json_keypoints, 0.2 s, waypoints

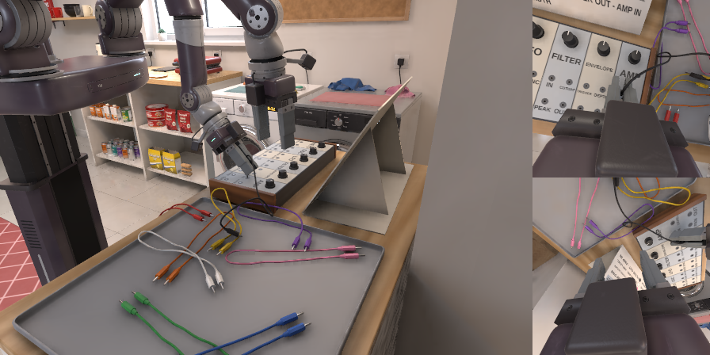R 560 -166 1068, 7 7 -100, -74 67 -1, 65. L 474 -31 941, 62 -20 -76, -30 -95 0, 10. Base. Camera 655 -825 1286, -16 89 -42, 99 16 -3
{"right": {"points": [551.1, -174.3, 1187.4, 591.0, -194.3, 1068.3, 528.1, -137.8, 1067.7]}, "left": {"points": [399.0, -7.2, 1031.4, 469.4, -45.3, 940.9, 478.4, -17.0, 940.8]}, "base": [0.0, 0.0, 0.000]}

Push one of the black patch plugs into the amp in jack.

{"right": {"points": [550.9, -174.3, 1187.4, 590.8, -194.3, 1068.3, 527.9, -137.8, 1067.7]}, "left": {"points": [398.4, -6.9, 1028.7, 469.9, -40.2, 937.8, 476.0, -21.2, 937.7]}, "base": [0.0, 0.1, 0.000]}
